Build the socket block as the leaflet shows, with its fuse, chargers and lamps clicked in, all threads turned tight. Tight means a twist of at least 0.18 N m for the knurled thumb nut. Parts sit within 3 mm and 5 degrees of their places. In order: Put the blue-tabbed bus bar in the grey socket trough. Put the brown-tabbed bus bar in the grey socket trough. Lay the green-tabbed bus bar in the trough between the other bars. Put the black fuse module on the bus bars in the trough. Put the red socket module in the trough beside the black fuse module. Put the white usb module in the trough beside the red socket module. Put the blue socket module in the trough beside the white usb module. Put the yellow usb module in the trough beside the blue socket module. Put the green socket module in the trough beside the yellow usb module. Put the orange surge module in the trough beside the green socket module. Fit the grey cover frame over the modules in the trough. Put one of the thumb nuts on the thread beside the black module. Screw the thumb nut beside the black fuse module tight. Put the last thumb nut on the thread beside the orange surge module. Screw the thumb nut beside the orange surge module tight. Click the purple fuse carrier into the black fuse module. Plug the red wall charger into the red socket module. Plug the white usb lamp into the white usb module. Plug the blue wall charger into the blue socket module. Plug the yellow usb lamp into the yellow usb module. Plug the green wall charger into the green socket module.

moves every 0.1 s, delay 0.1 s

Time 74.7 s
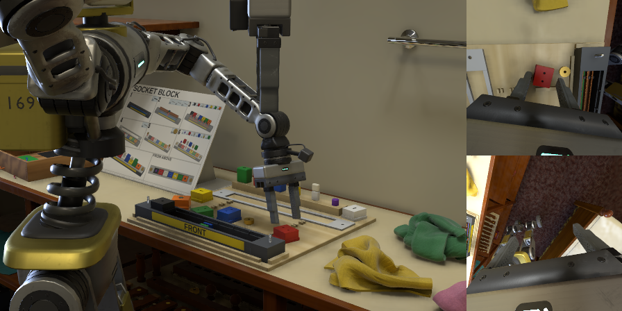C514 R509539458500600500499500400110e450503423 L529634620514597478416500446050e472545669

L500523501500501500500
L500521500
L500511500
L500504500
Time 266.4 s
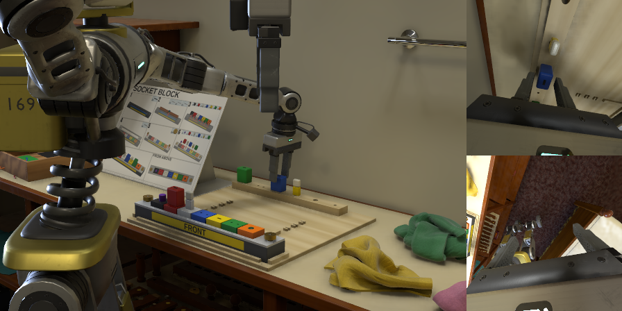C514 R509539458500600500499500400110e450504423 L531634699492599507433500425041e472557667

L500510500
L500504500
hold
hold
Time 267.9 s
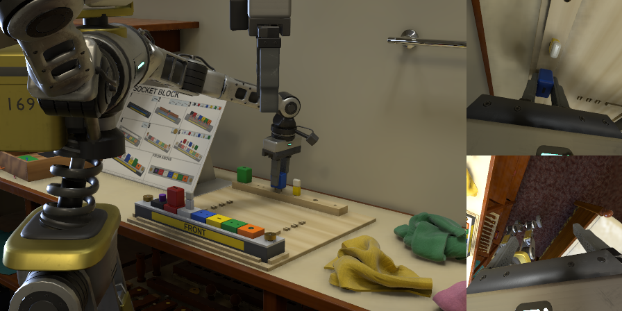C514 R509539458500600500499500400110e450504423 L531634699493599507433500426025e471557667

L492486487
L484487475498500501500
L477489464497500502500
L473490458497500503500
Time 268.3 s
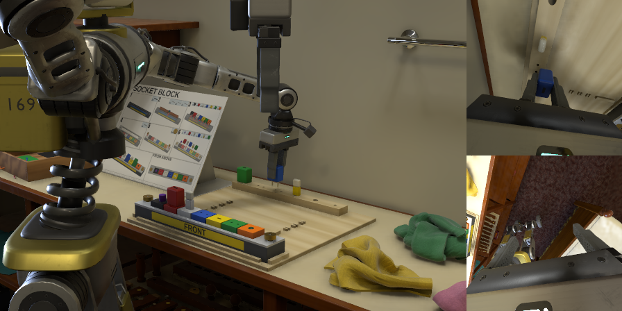C514 R509539458500600500499500400110e450504423 L527629693492599506433499426025e465552670

L472492456496500503500
L472493456496500503500
L472494456497500503500
L472494456497500503500
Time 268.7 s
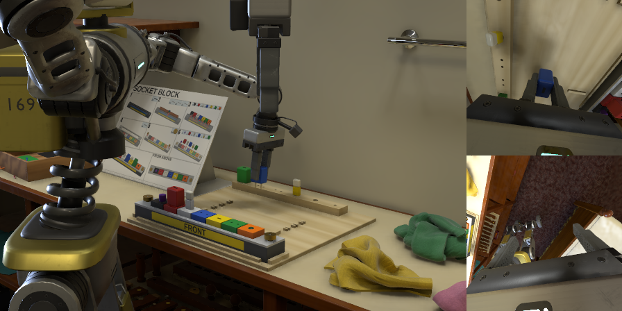C514 R509539458500600500499500400110e450504423 L513624672488599502433493426025e452542674

L472495456496501503500
L472496456496501503500
L472496456497500503500
L473496456497500503500
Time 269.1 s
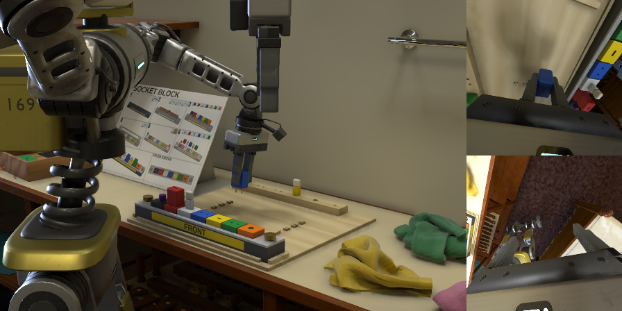C514 R509539458500600500499500400110e450504423 L502623655484599498433488427025e448538675

L473497456497500503500
L473498457497500502500
L475498460497500502500
L481498471497500502500
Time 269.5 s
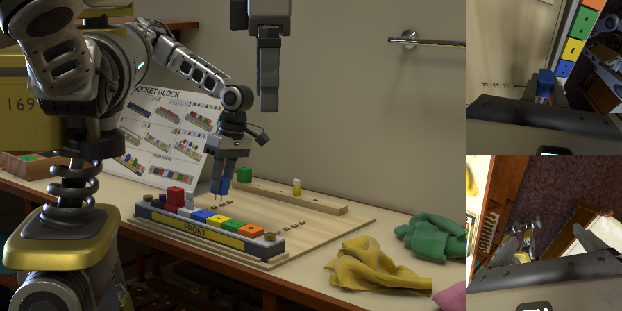C514 R509539458500600500499500400110e450504423 L490621636480598494434483427025e446536675

L489498482
L495499492
hold
hold
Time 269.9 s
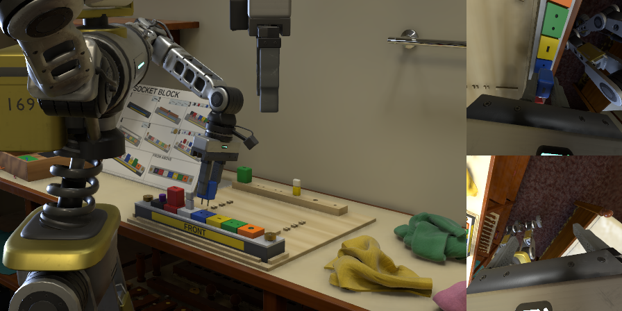C514 R509539458500600500499500400110e450504423 L484620628479597492434480428025e447536675

hold
hold
L500507501500501500500
L499513501
L499513500500501501500
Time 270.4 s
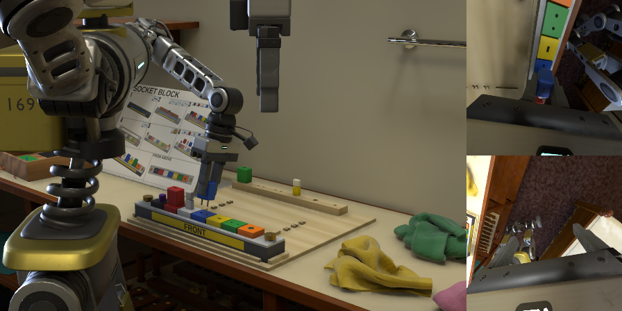C514 R509539458500600500499500400110e450504423 L484622628479597492433480428025e447537675

L500509500
L501505501
L501502502
L502501502500500499500
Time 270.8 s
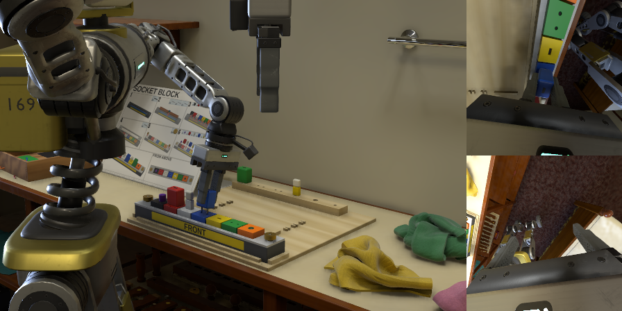C514 R509539458500600500499500400110e450504423 L484626628478597492433479429025e448539675

L502501502502500498500
L501501501505500496500
L500501500509500493500
L499501499511500490500
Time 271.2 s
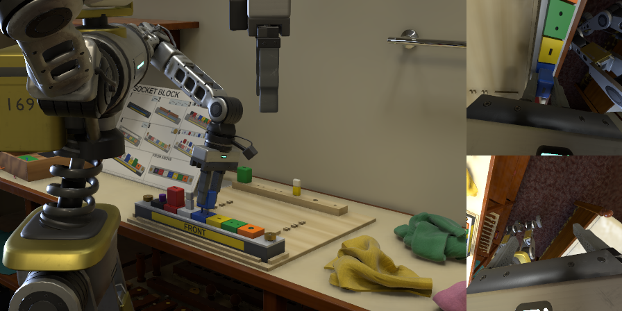C514 R509539458500600500499500400110e450504423 L484626628480598494433482428025e448539675

L498501498510500490500
L499500499506500494500
hold
hold
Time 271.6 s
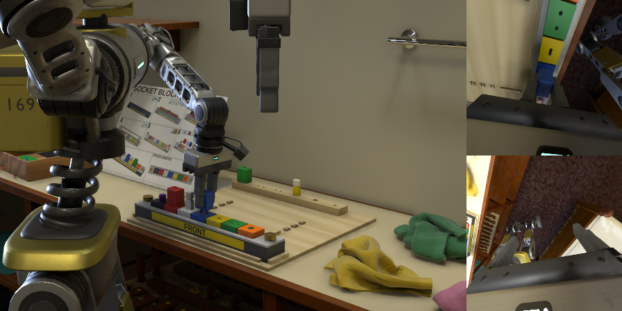C514 R509539458500600500499500400110e450504423 L483626627492599507431500427025e449540675

L501505500
L501509500
L500512501
L500513501
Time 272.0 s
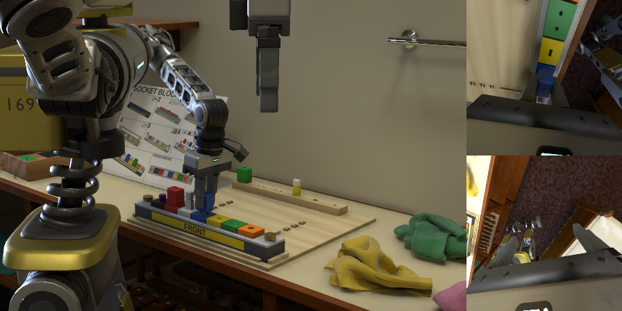C514 R509539458500600500499500400110e450504423 L483628627492599507431500427025e449541675

L500515501
L500516501
L500513501
L500512501
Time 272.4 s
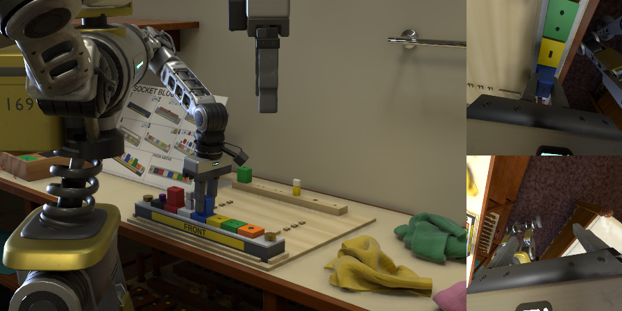C514 R509539458500600500499500400110e450504423 L483629627492599507431500427025e450542675

L500506501500500500500
L500500501
L500499501
hold
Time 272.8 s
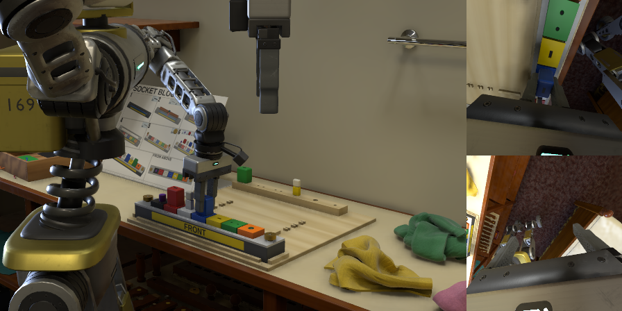C514 R509539458500600500499500400110e450504423 L483629627492599507431500427025e449542675

hold
hold
L500499500500500500523
hold
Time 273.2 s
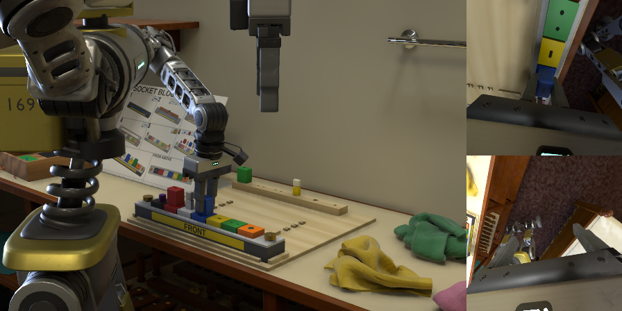C514 R509538458500600500499500400110e450504423 L483629627492599507431500427028e449541675

L500499500
hold
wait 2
L505482505
L511465512
